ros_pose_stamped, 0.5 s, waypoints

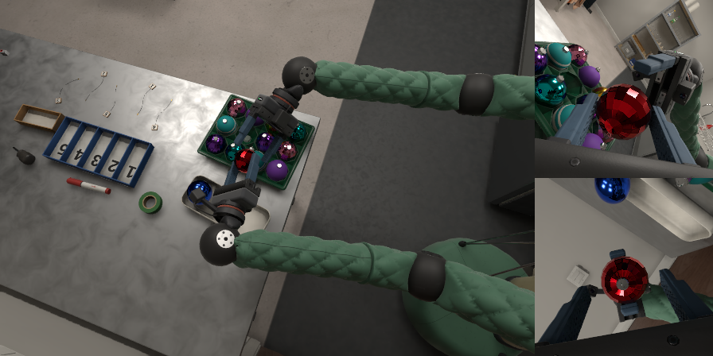R 967 78 179, 18 94 -30, -69 -10 -72, 80. L 970 115 173, 23 -95 -21, -69 -31 65, 59. Camera 761 349 904, 19 -28 -94, -90 -42 -5
right_pose: {position: {x: 0.9667, y: 0.0776, z: 0.1787}, orientation: {x: -0.725, y: 0.351, z: 0.154, w: 0.573}}
right_gripper: {position: 0.0797}
left_pose: {position: {x: 0.9697, y: 0.1149, z: 0.1734}, orientation: {x: 0.741, y: -0.233, z: 0.323, w: 0.540}}
left_gripper: {position: 0.0588}

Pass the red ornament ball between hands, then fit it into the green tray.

right_pose: {position: {x: 0.9706, y: 0.1006, z: 0.1714}, orientation: {x: -0.724, y: 0.353, z: 0.153, w: 0.572}}
right_gripper: {position: 0.0737}
left_pose: {position: {x: 0.9695, y: 0.1157, z: 0.1734}, orientation: {x: 0.741, y: -0.233, z: 0.323, w: 0.540}}
left_gripper: {position: 0.0559}
